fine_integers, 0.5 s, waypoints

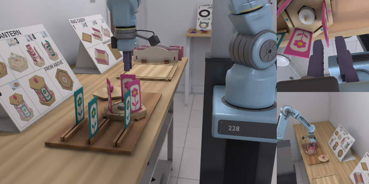R 158 -372 154, 0 0 -100, -100 -3 0, 17. Camera 968 -120 356, -91 -25 -32, -25 97 -3
15806,-37223,15354,22517,-21864,-17,1750

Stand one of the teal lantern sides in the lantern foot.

20768,-40406,15505,27851,-14629,-39,1800
